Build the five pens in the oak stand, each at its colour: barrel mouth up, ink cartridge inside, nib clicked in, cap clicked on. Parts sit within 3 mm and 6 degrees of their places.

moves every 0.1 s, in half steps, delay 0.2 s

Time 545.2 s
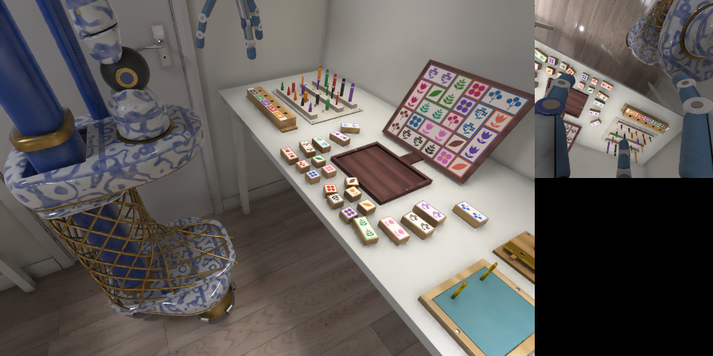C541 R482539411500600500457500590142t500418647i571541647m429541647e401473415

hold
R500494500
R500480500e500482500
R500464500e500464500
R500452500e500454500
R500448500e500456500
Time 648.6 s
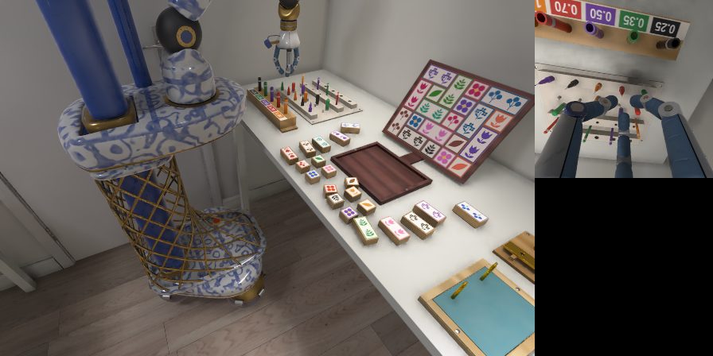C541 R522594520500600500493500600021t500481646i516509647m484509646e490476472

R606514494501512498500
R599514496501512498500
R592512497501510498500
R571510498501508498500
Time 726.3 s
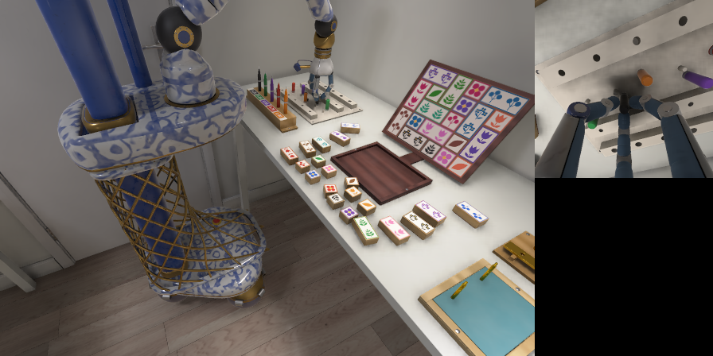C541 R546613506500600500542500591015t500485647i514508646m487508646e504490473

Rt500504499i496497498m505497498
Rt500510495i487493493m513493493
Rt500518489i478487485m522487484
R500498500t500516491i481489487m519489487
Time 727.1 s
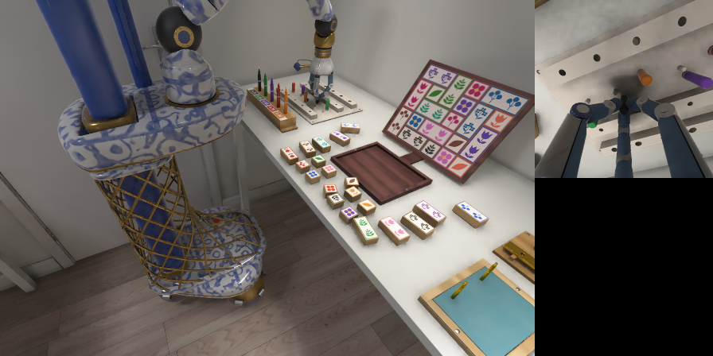C541 R546611506500600500542500591008t500488645i511506645m490506645e502488472

R439432516500496500500
R422434521500496500500
R411438523500496500500t500512494i485491491m515491491
R406442525499496502500
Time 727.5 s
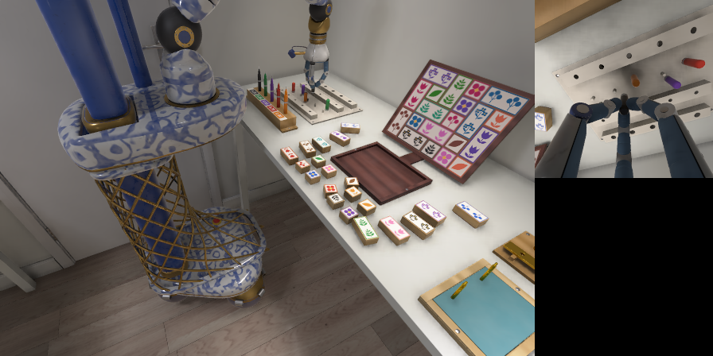C541 R537598509501600500541499591008t500488645i511506645m490506645e492477470

R404446525499494502500
R404448525499494502500
R401452526499494502500t500511494i487492491m514492491
R401456526499496502500i487492492m513493492
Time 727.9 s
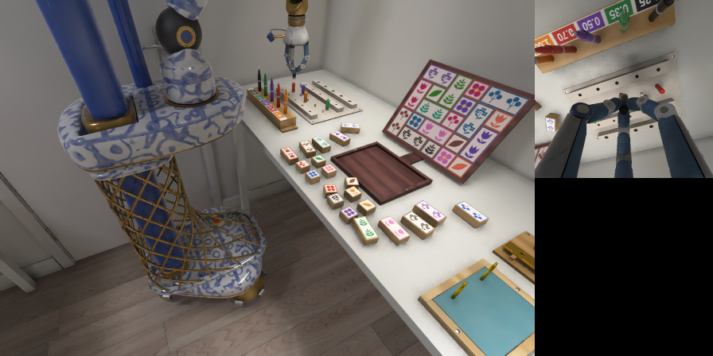C541 R518586514501600500537499593008t500488646i511506645m490506645e477467468

R403462526499496502500t500510495i488493493
R411470523499496502500
R429482519499496502500i487492492
R453492513
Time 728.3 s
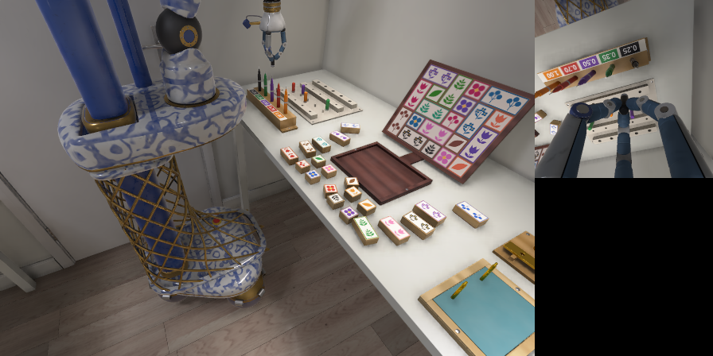C541 R497577519501600500534499594008t500488646i511506645m490506645e465461465

R476498506
R490500503i488493493
hold
Rm512494493
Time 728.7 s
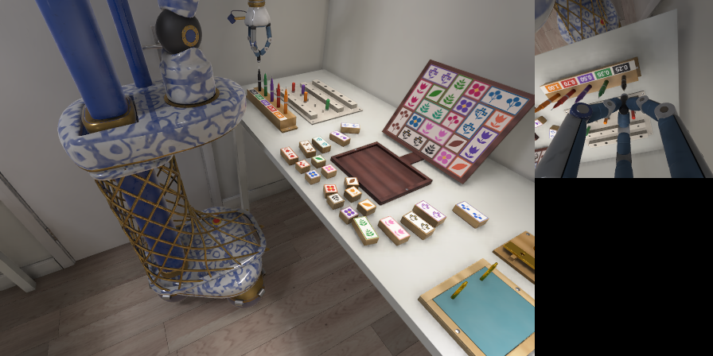C541 R489576521501600500533500594008t500488646i511506645m490506645e462460465

R503502499t500513493i485491490m516491490
R503514499t500523485i473484478m527485478
R503526497t500529479i466480468m534480468
R501534496t500529478m535480467
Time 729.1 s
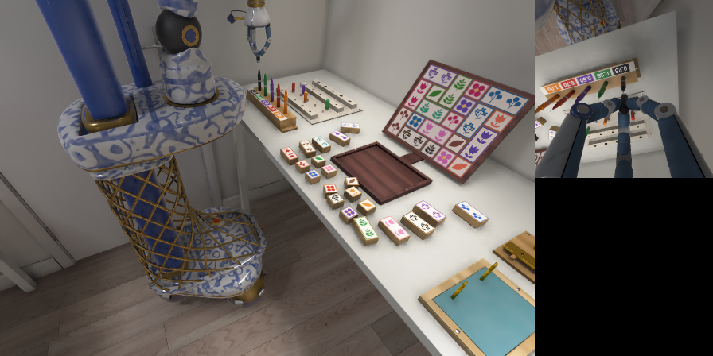C541 R489577521500600500533500594008t500488645i511506645m490506645e463461466

R501534498t500530477i465479465m536479465
R500532500t500531476i463479462m537479462
R500528500t500532475i462478460m538478460
R500526500t500533474i461477458m538477458
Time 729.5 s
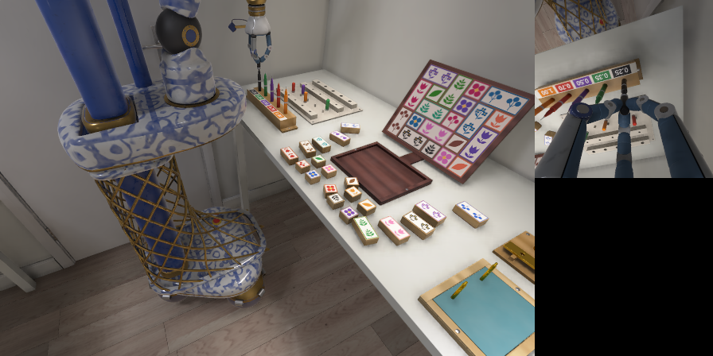C541 R489584521500600500533500594006t500490644i510506645m491506645e466463469

R500522500
R500520500
R500518500
R500522500t500533473i461477457m539477457
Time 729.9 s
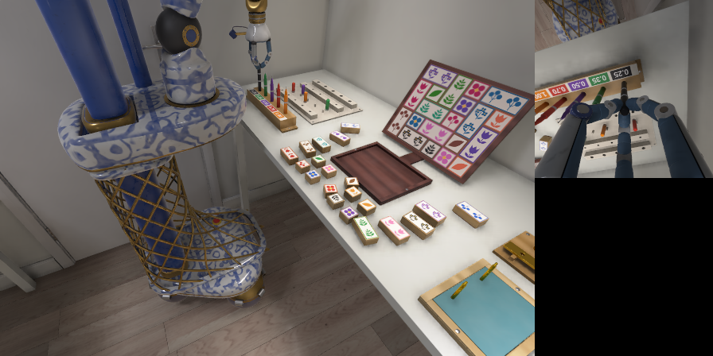C541 R489588521500600500533500594006t500490644i510506644m491506644e468464472

R500524500t500534472i460477456m539476455
R500524500t500534471i460477455m540476454
R501522498
R501512498
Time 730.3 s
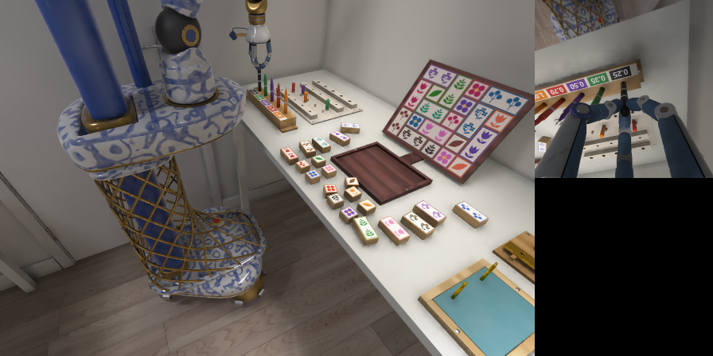C541 R489589521501600501533499594006t500491643i510506644m491507644e468465472

R499502497
R498492499
R498482499
R500484500
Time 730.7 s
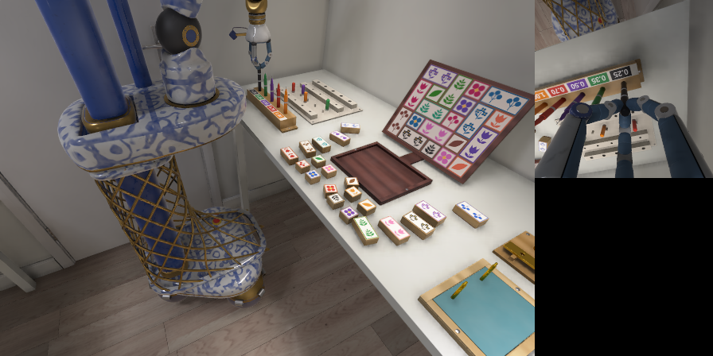C541 R489588521500600500533500594006t500491643i510506644m491507644e468464471

hold
hold
R500498500
hold
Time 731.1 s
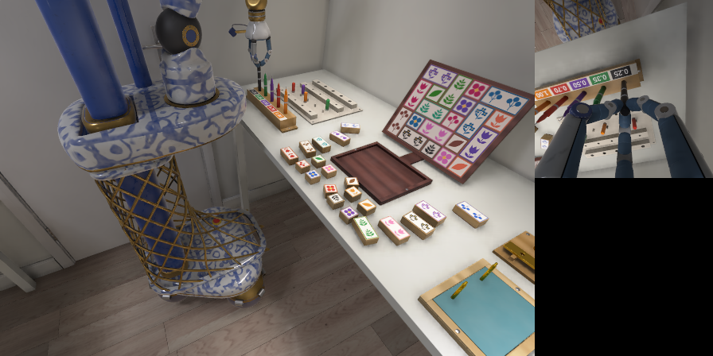C541 R489586521500600500533500594006t500491643i510506644m491507644e467464470

R500502500t500522485i471483476m528482476
R500512500t500504498i494496497m506496497
R500516500t500499500i500500501m500501500
Rt500499500i501501500m499501500
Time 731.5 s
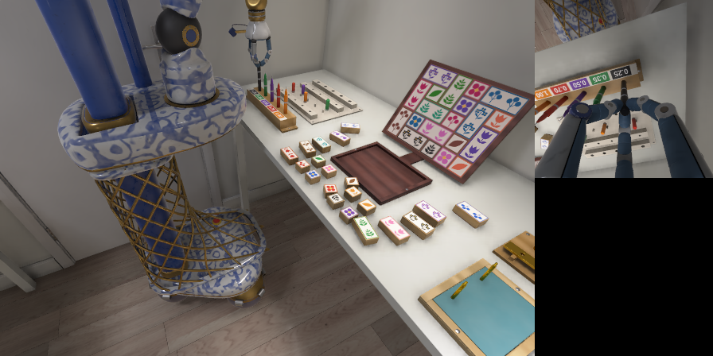C541 R489587521500600500533500594007t500489644i511506645m491507645e467464471

Rt500499499i501501499m499501499
Rt500499499i501501499m499501499
Rt500492500i507504500m492504500
R500498500t500487502i510506501m489505501
R500492500t500489503i508505502m490504502
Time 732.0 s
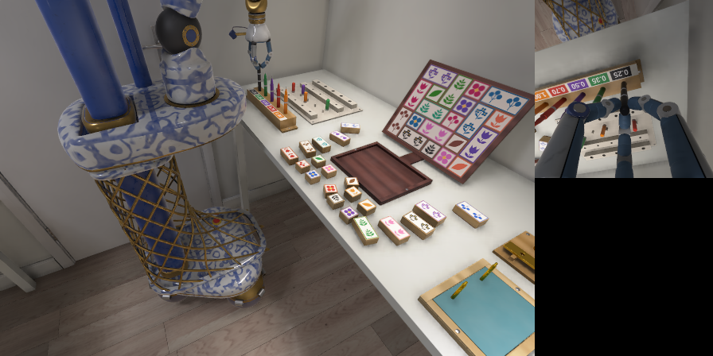C541 R489588521500600500533500594013t500487644i513508645m488508644e468464472

R500476500t500494502
R506466496500498500500i501501501m498501501
R521462490
R540472483500496500500
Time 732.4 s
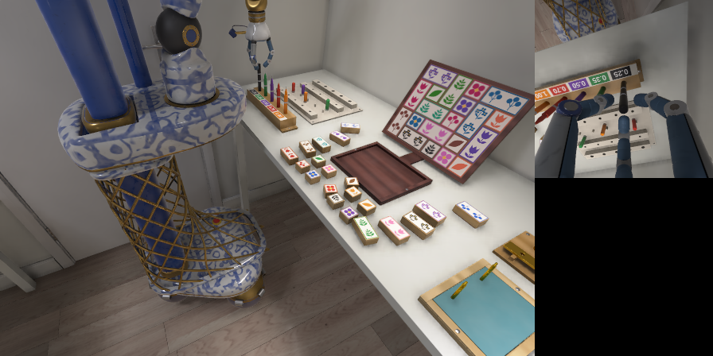C541 R489585521500600500533500594035t500475646i522513646m478513646e466463469

R567490473500492500500
R587508466500490500500
R597522461500490500500
R600532460500488500500
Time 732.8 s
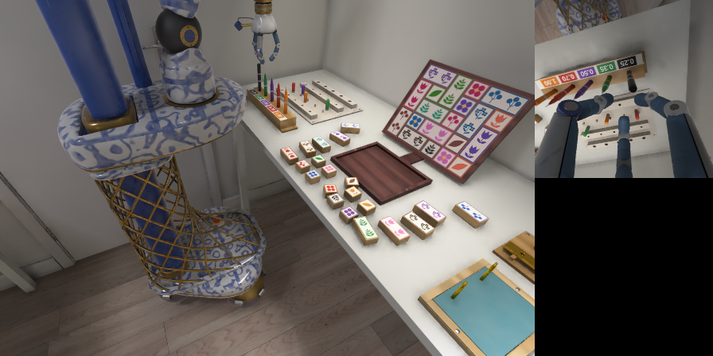C541 R499581517500600500529500596035t500475646i522513647m478513646e470463466

R600536460500488500500
R598540459499490497500
R596542458499490497500
R595544462501490498500
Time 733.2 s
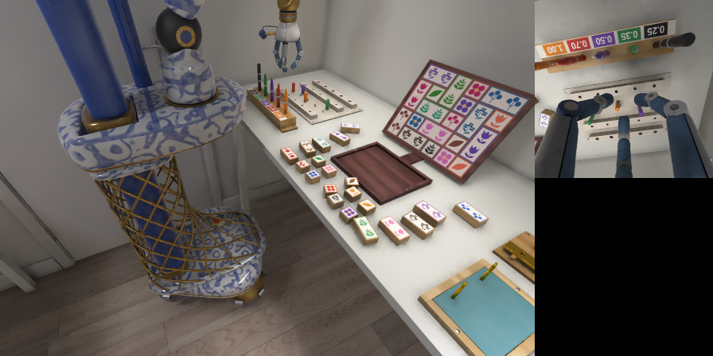C541 R517586510499600500522500598035t500475646i522513647m478513646e480467465

R595546462501488498500
R592546463501490498500
R585544465501490498500
R573542469501492498500
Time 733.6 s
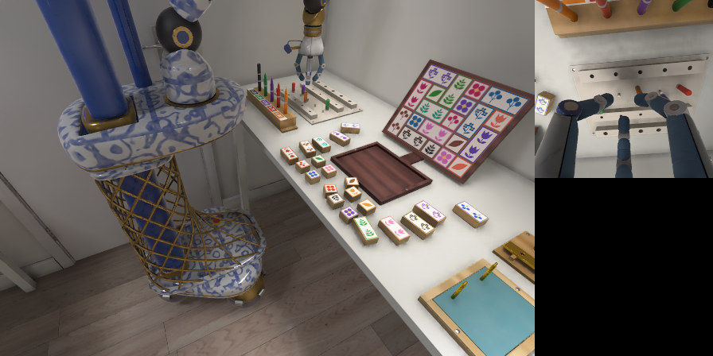C541 R540597500499600500513500599035t500475646i522513647m478513646e497478464

R555534477501494498500
R535522487
R515510493499498497500
hold
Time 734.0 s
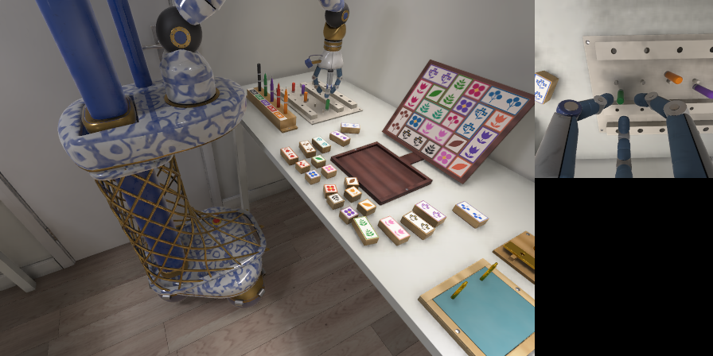C541 R554605495499600501508500600035t500475646i522513647m478513646e506487461

hold
hold
R499508504t500504500i497497500m503498500
R496518505t500505500i496497500
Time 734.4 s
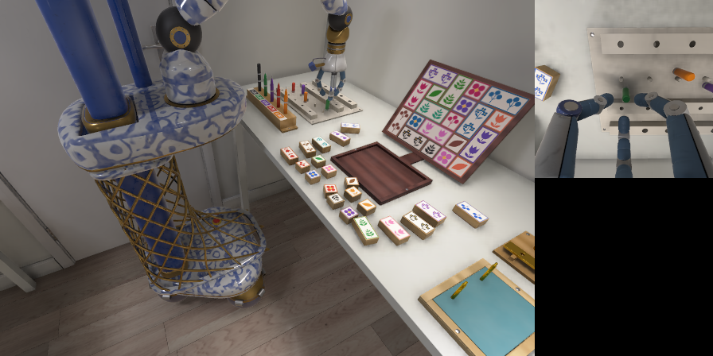C541 R555606494500600500507500600035t500475646i522513647m478513646e506487462

R498528506m504498500
R499530502t500505498i493496497m506496497
R500526500t500515493i481489489m519489490
R500518500t500500501i500500501m500500501
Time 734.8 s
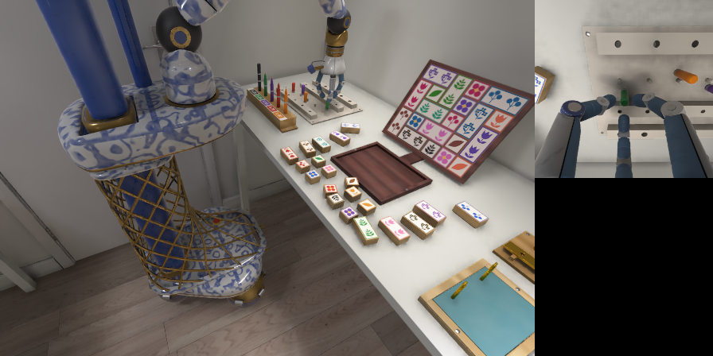C541 R554610495500600500507500600026t500479646i518510647m481511646e508490463

Rt500496502i505503503
Rt500492504i509505505m492504505
Rt500496501i505503502m496502502
Rt500499500i501501500
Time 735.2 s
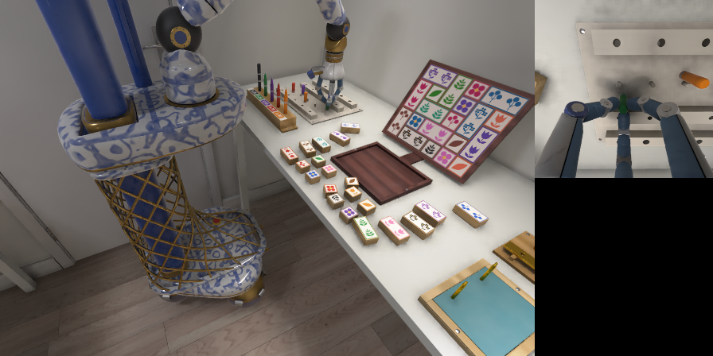C541 R554613495500600500507500600020t500481646i515509646m484509646e508491464

Rt500504500i497498500m503498500
Rt500506500i495497500m505497500
Rm505497500
Rt500502499i498499499m503499499
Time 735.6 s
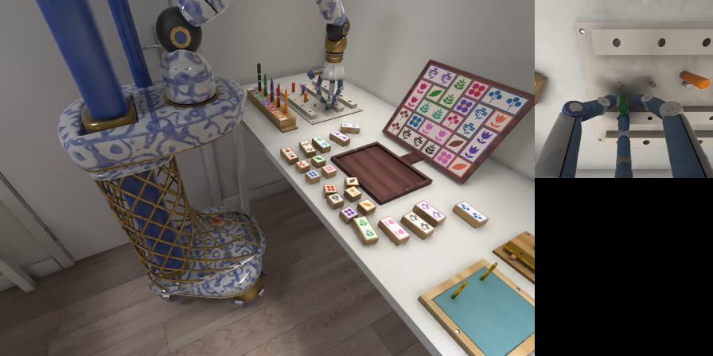C541 R554613495500600500507500600021t500482647i516509647m484509647e508491464

Rt500511495i486492492m514492492
Rt500502500i498499500m502499500
Rt500509496i488493494m512493493
Rt500519489i476486483m524486483
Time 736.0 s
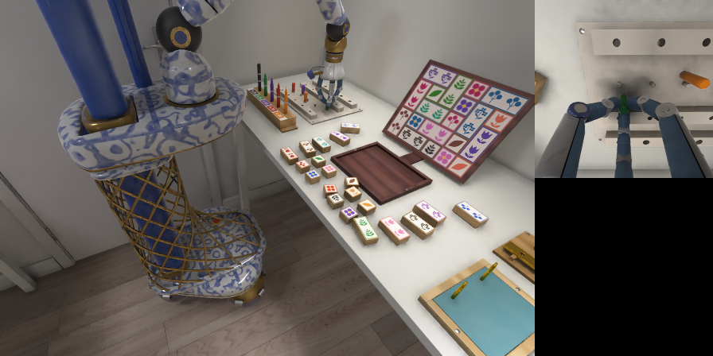C541 R554613495500600500507500600010t500487646i511506645m489506645e508491464

R498498499t500524484i470483475m530483475
R498484499t500519488i476487482m524486482
R497468501t500516491i479488485m521488485
R482458504t500515491i480489486m519488486
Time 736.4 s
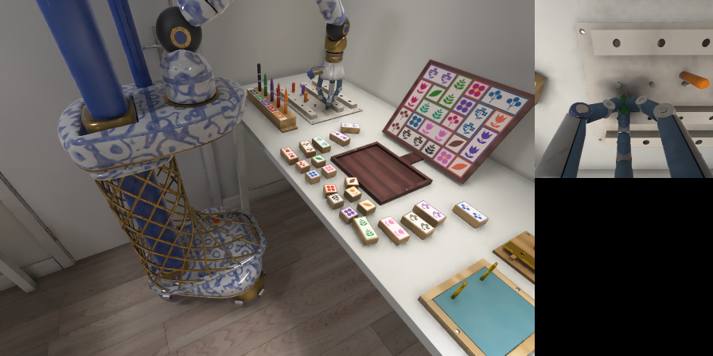C541 R554613495500600500507500600007t500488645i510505645m491506645e508491464

R461452507t500515492
R437444515i481489487m519489487
R420438520
R409438522
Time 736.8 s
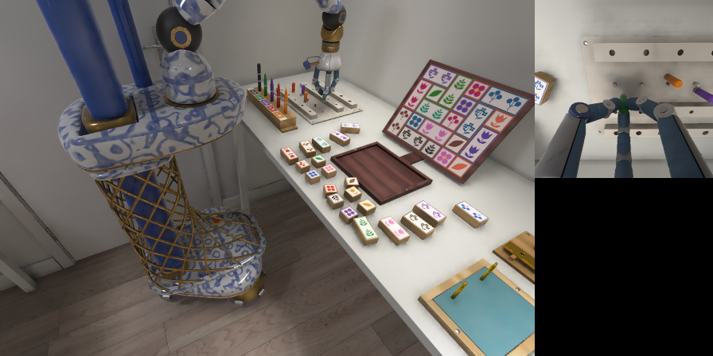C541 R547602497501600500507500600008t500488645i510506645m490505645e501481463

R402440524
R399444525t500514492i482490488m517490488
R399446525i482491489m517490489
R399446525t500513493i483491489
